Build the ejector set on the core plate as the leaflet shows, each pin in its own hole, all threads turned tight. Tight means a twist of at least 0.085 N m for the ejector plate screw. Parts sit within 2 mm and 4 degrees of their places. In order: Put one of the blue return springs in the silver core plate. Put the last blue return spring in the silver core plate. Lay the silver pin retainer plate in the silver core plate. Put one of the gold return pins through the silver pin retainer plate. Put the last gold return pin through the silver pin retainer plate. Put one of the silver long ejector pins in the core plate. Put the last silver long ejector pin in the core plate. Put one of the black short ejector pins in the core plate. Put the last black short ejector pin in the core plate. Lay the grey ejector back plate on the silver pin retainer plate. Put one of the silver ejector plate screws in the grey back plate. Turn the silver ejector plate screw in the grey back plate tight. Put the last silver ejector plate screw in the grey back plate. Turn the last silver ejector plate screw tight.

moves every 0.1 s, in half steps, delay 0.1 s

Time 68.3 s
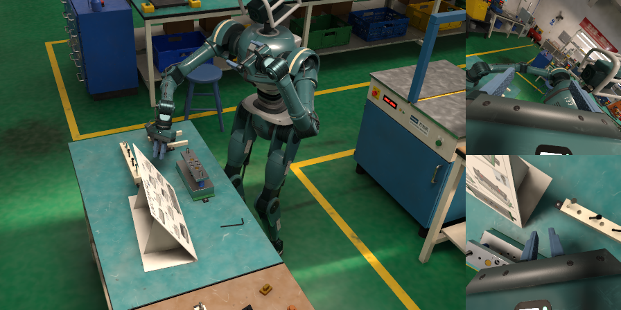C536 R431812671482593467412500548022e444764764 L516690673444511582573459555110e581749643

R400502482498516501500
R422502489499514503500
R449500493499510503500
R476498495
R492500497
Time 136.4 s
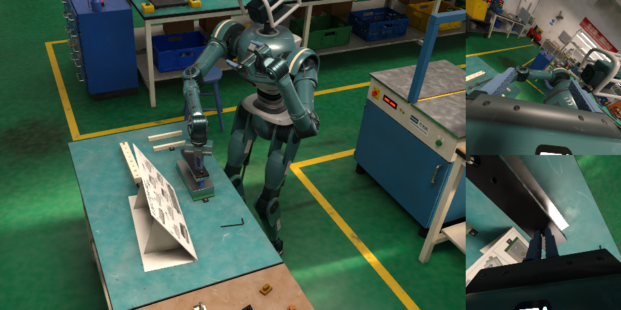C536 R478814658500600500600500493009e470748731 L516690673444511582573459555110e581749643

R502500499500546500500e499494498
R502500499500592500500
R502500499500614500500
R502500499499614498500
R500500500499614498500
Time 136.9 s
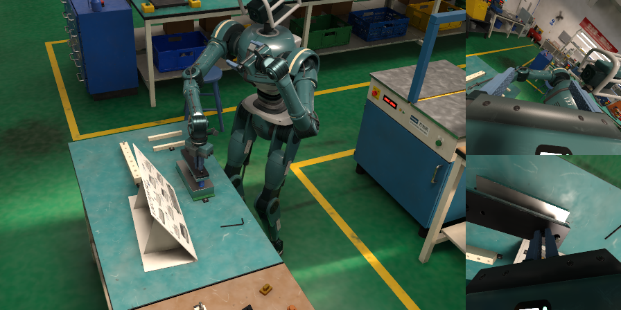C536 R478814658500600500577501436009e470748731 L516690673444511582573459555110e581749643

R500500500500614500500
R500500500500614500500e502500499
R500500500500614500500
R500500500499614498500
R500500500499614498500
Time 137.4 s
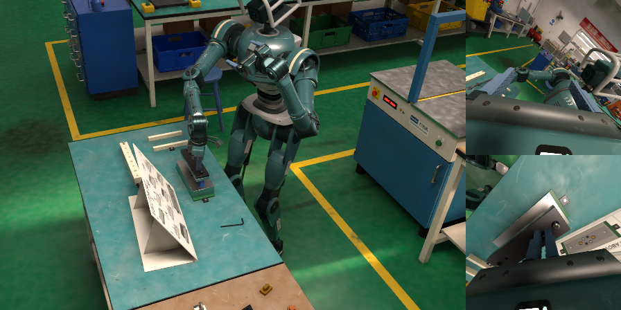C536 R478814658500600500485500401009e470749732 L516690673444511582573459555110e581749643

R500500500500614500500
R500500500500616500500e503502497
R500500500499616498500
R500500500499614498500
R502500499499612498500
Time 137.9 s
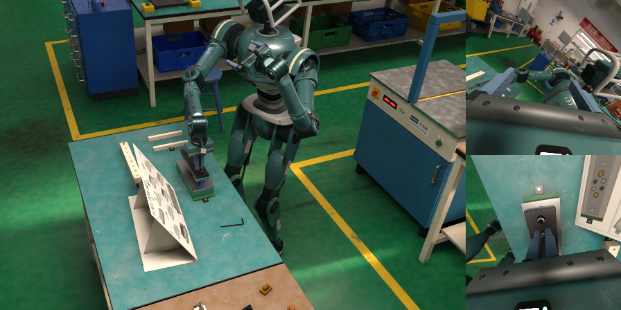C536 R478814658500600500407500463009e471751732 L516690673444511582573459555110e581749643

R502500499502614499500
R502500499499614498500e501502497
R502500499499614498500
R502500499499614498500
R502500499499614498500
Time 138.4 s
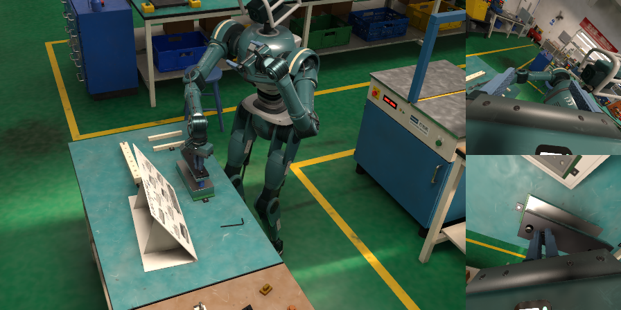C536 R478814658500600500421500561009e471753732 L516690673444511582573459555110e581749643

R502500499499614498500
R502500499499614498500
R502500499499614498500e501504502
R502500499500614500500
R501500497500614500500
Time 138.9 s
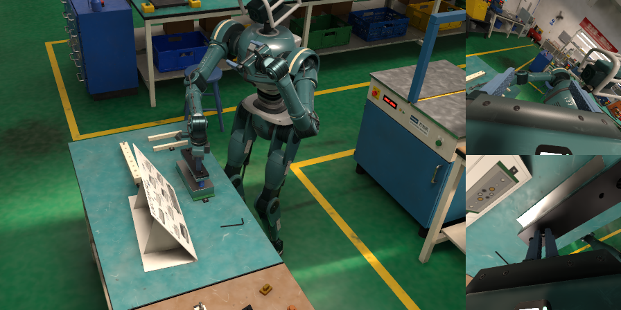C536 R478814658500600500512500599009e472755732 L516690673444511582573459555110e581749643

R501500497499614498500
R501500497497614499500
R501500497498608501500e501506502
R501500497500570500500
R501500497500530500510
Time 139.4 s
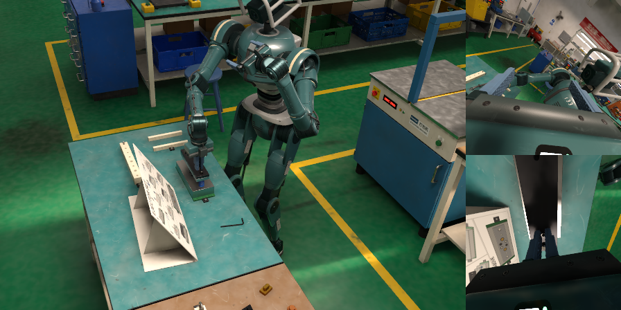C536 R478814658500600500589500545009e474757732 L516690673444511582573459555110e581749643

R501500497498508501508
R500500500498494501500
R498500501500454500500
R498500501500412500500
R500500500500390500500
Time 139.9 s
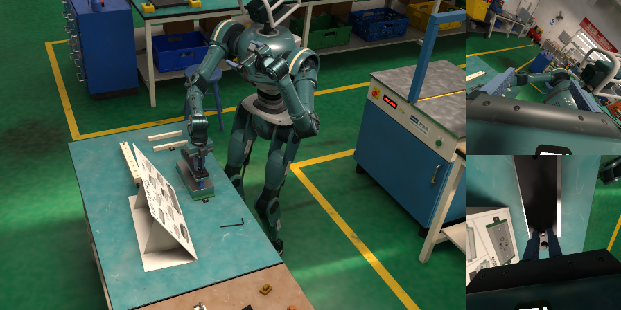C536 R478814658500600500581500558017e474757733 L516690673444511582573459555110e581749643

R500500500500388500500
R500500500501386502500
R498500501501386502500e493488499
R500500500500386500500
R498500501500386500500
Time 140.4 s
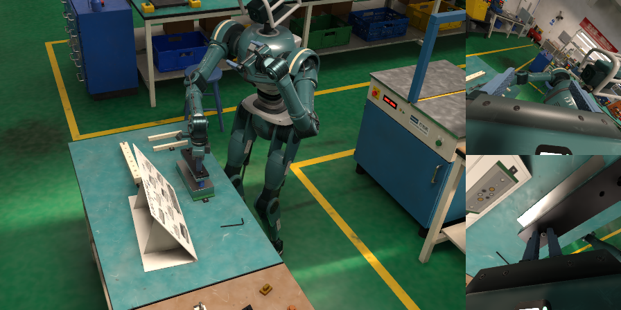C536 R478814658500600500493500600017e473755732 L516690673444511582573459555110e581749643

R500500500500386500500
R500500500500384500500
R502500499500384500500e497488497
R500500500501386502500
R498500501501386502500
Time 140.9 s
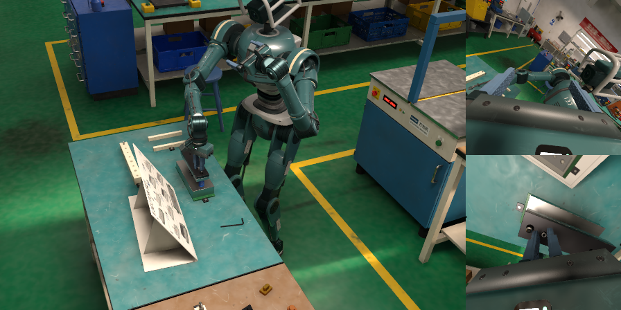C536 R478814658500600500410500544017e471753732 L516690673444511582573459555110e581749643

R501500502500386500500
R500500500500386500500
R500500500500384500500
R502500499500386500500e497488499
R500500500501386502500
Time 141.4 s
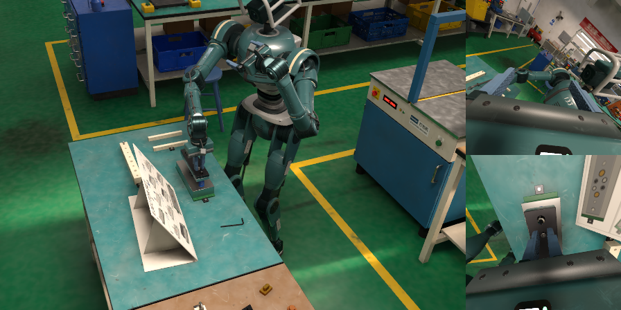C536 R478814658500600500411501455017e471752732 L516690673444511582573459555110e581749643

R500500500501386502500
R502500499500386500500
R500500500500384500500
R498500501500384500500
R500500500500386500500e494488502
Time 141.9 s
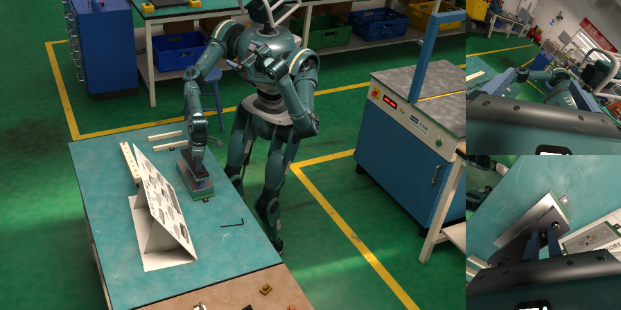C536 R478814658500600501504501400017e471750731 L516690673444511582573459555110e581749643

R500500500498386501500
R500500500500386500500
R500500500500386500500
R500500500500386500500
R500500500500392500483
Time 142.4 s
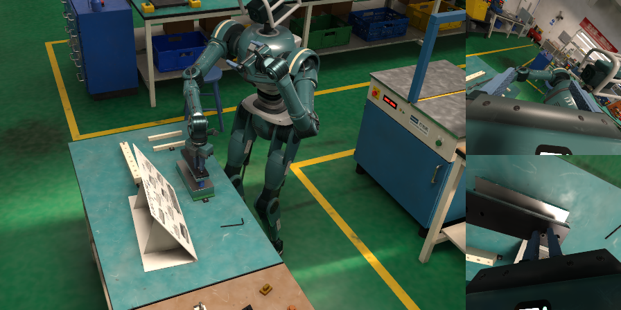C536 R478814658500600500588500452017e470748731 L516690673444511582573459555110e581749643

R500500500500430500500
R500500500500470500500
hold
hold
R502500499500546500500
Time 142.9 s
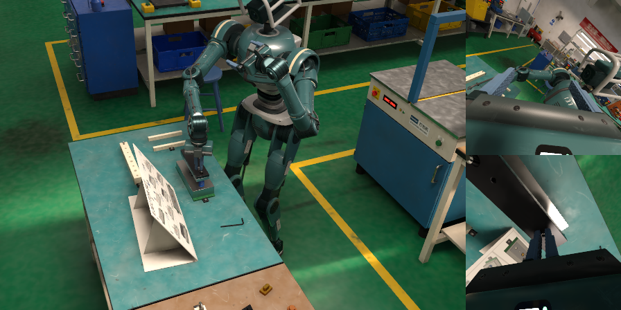C536 R478814658500600500600500493009e470748731 L516690673444511582573459555110e581749643

R502500499500592500500e502500499
R502500499500614500500
R500500500500614500500
R500500500500614500500
R500500500500614500500e500500500
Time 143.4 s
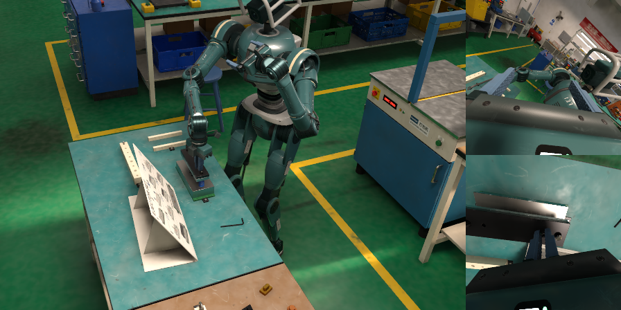C536 R478814658500600500562500422009e470749731 L516690673444511582573459555110e581749643

R500500500500614500500
R500500500500614500500
R500500500500614500500
R500500500499614498500
R500500500499614498500e500504500
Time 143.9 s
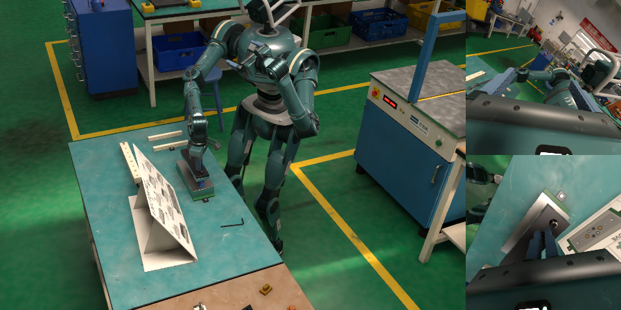C536 R478814658500600501464500407009e471750731 L516690673444511582573459555110e581749643

R500500500500616500500
R500500500500614500500
R500500500500614500500
R500500500499614498500e498502501
R502500499499614498500
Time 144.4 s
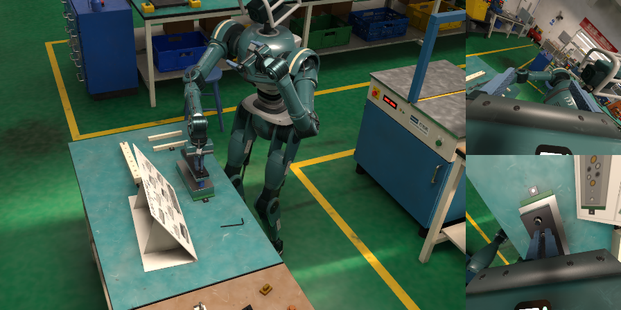C536 R478814658500600500401500483009e471752732 L516690673444511582573459555110e581749643

R502500499499614498500
R502500499500614500500
R502500499499614498500
R502500499499614498500
R502500499499614498500e500502500
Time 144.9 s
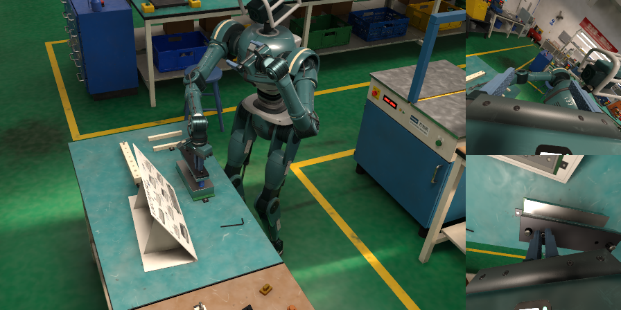C536 R478814658500600500435500576009e472754732 L516690673444511582573459555110e581749643

R502500499499616498500
R502500499499616498500
R502500499499614498500
R502500499499614498500
R501500497499614498500
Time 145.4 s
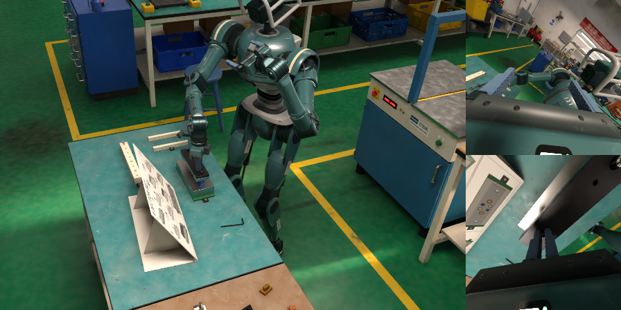C536 R478815658500600500532500595009e473755732 L516690673444511582573459555110e581749643

R501500497499614498500e503504501
R501500497497606499500
R501500497498568501500
R501500497500530500510
R501500497500508500509
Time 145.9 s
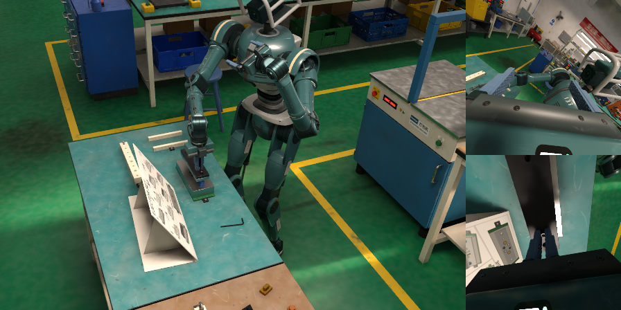C536 R478815658500600500591500541009e474757733 L516690673444511582573459555110e581749643

R499500498500496500500
R498498501498456501500
R498498501498412501500
R500500500500390500500
R500502500500386500500
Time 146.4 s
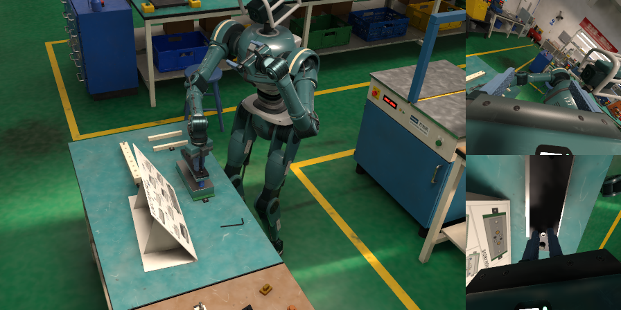C536 R478814658500600499569500573018e473757733 L516690673444511582573459555110e581749643

R500502500501386502500e494488500
R498500501501386502500
R500498500500386500500
R500500500500384500500
R500502500500384500500
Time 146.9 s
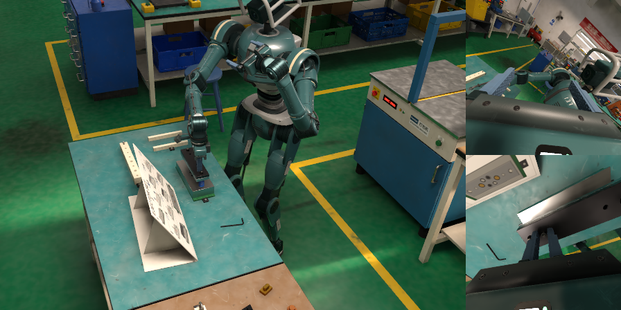C536 R478814658500600500473500596018e472754732 L516690673444511582573459555110e581749643

R500500500501386502500e497488497
R501500502501386502500
R500500500500386500500
R500500500500386500500
R500500500500386500500
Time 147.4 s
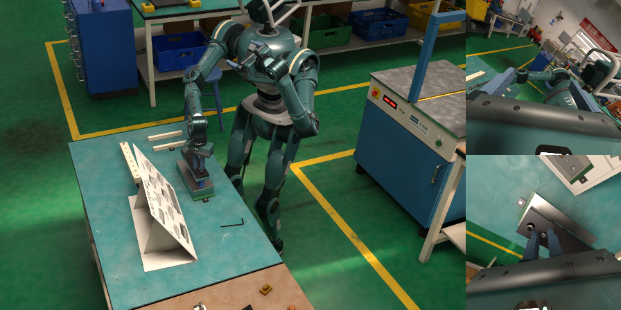C536 R478815658500600500403500526018e471753732 L516690673444511582573459555110e581749643

R500500500501386502500
R500500500501386502500e497488499
R502500499500384500500
R498500501500386500500
R500500500500386500500
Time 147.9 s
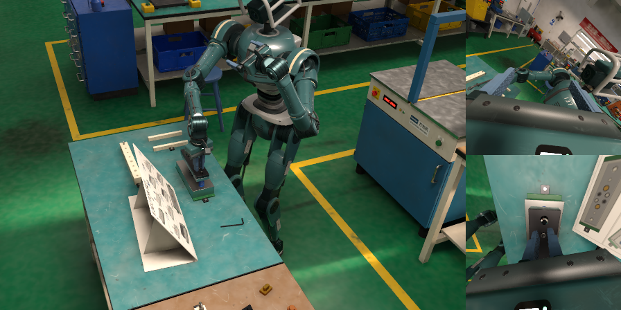C536 R478815658500600500429500430018e471751732 L516690673444511582573459555110e581749643

R500500500500386500500
R502500499500386500500
R500500500498386501500e494492500
R500500500499384503500
R498500501501384502500
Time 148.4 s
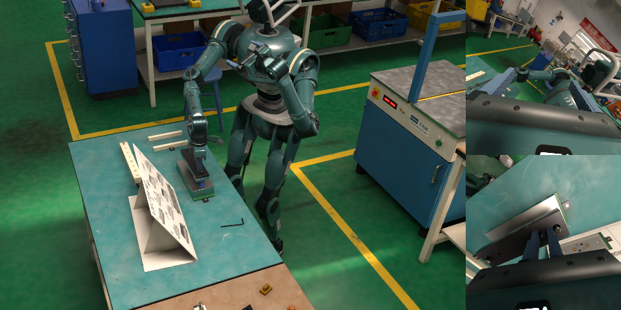C536 R478814658500600500524500403018e470750732 L516690673444511582573459555110e581749643

R500500500500386500500
R500500500500386500500
R500500500500386500500e497492499
R500500500500394500483
R500500500500430500500
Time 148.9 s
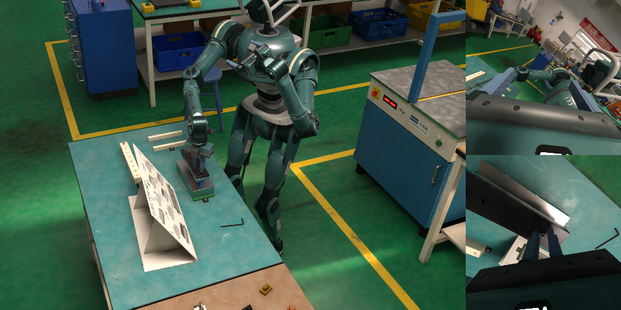C536 R478814658500600500596500471018e470748731 L516690673444511582573459555110e581749643

R500500500500470500500
hold
hold
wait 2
R500500500500546500500
R500500500500592500500
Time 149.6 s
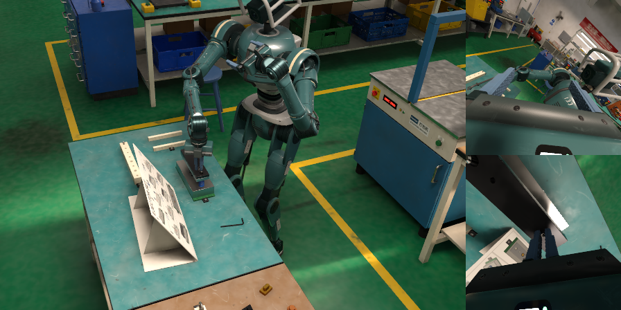C536 R478814658500600500600500492009e470748731 L516690673444511582573459555110e581749643

R502500499500612500500
R502500499500614500500e501500502
R502500499500614500500
R502500499500614500500
R502500499499614498500
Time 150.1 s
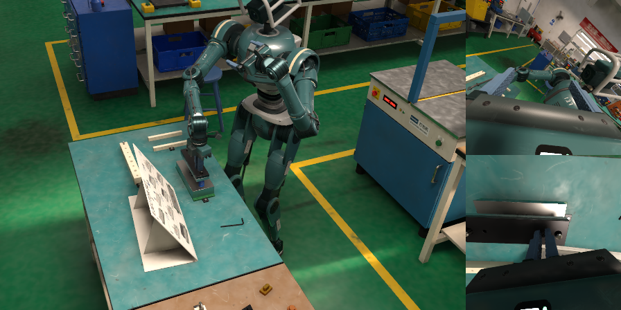C536 R478815658500600500553500415009e470749731 L516690673444511582573459555110e581749643

R502500499499614498500
R502500499499614498500e500500500
R502500499500612500500
R502500499500614500500
R502500499499614498500
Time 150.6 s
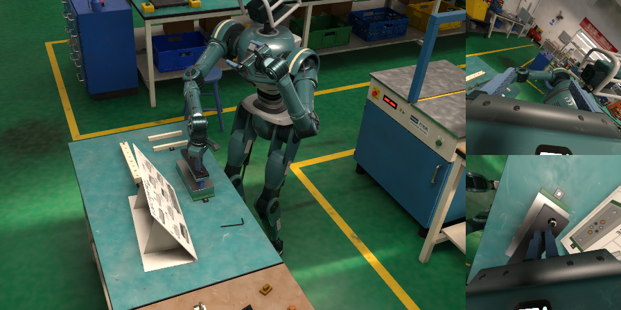C536 R478815658500600500455500411009e471750731 L516690673444511582573459555110e581749643

R502500499499614498500
R502500499499614498500
R502500499499614498500e499502498
R502500499500614500500
R502500499499614498500
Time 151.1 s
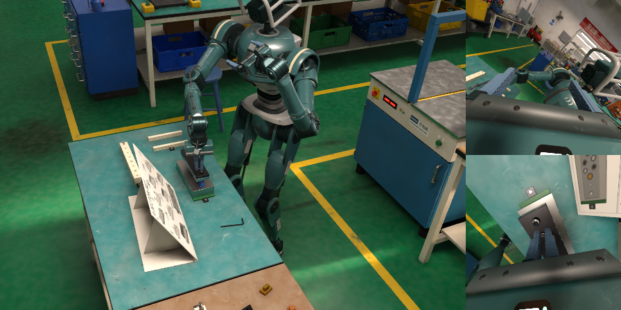C536 R478815658500600500400500494009e471752732 L516690673444511582573459555110e581749643

R502500499499614498500
R501500497499614498500
R501500497499616498500e501504502
R502500499499614498500
R502500499500614500500
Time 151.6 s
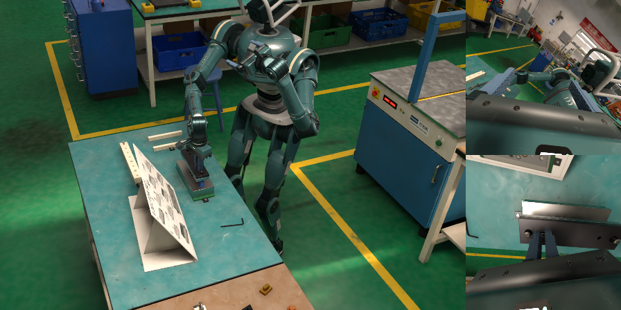C536 R478815658500600500444500583009e472754732 L516690673444511582573459555110e581749643

R502500499500614500500
R501500497497614499500
R501500497497614499500e501506502
R501500497499614498500
R501500497499616498500
